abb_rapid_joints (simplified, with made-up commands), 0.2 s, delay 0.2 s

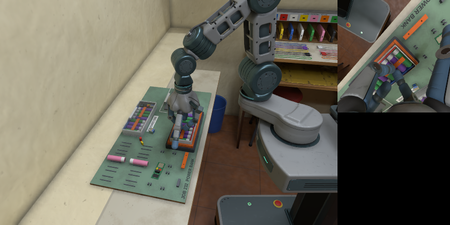R joints 45 -57 2 135 0 43 26, 440 -61 76, 0 0 -100, 97 -24 0, 0, tips 0 -8 157, 126 0 136, 0 9 157, -20 0 125. Torso joints 562. Base. Camera 458 687 686, 4 -81 -59, -100 -2 -3
MoveAbsJ [44.6,-56.6,2.3,134.8,0.0,42.8,26.1], v10, fine, tool0;
g_MoveTo 0.0;
Set_thumb [0.0,-8.5,157.0];
Set_index [126.2,0.0,135.6];
Set_middle [0.0,8.9,156.7];
Set_ring [-20.3,0.0,124.9];
Set_torso [562.2];
Set_base [0.0,0.0,0.0];

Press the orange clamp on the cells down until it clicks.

MoveAbsJ [44.4,-56.2,5.3,135.9,0.0,38.8,25.9], v60, fine, tool0;
Set_thumb [0.0,-7.7,156.3];
Set_index [126.1,0.0,135.9];
Set_middle [0.0,7.8,155.8];
Set_ring [-20.3,0.0,125.2];
